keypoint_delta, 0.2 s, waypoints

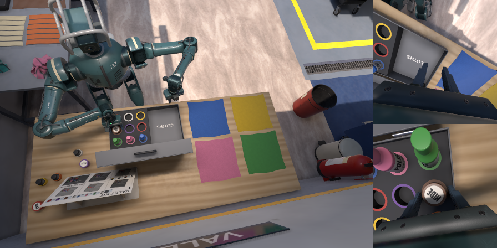R -337 1219 355, 7 96 -25, -97 0 -25, 66. L 24 1082 519, 0 100 -2, 91 1 40, 36. Base. Camera 1287, 9 94 32, 99 -10 0

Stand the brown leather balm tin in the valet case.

R500496500 L500500500 B500500500
